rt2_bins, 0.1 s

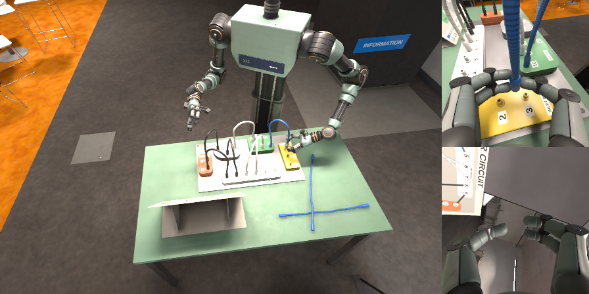R 532 -161 422, 90 44 -1, -17 36 92, 23, tips 0 -20 129, 12 19 131, -12 20 131. L 204 218 107, 30 -82 -48, -95 -31 -7, 10, tips 0 14 128, 12 -13 130, -12 -13 130. Base. Camera 1117 302 1188, -54 -30 -78, -44 90 -4

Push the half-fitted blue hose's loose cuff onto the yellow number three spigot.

0 128 128 128 128 128 128 209 128 128 128 128 128 128 128 128 128 123 127 129 125 130 131 255 128 128 128 128 128 128 128 128 128 128 128 128
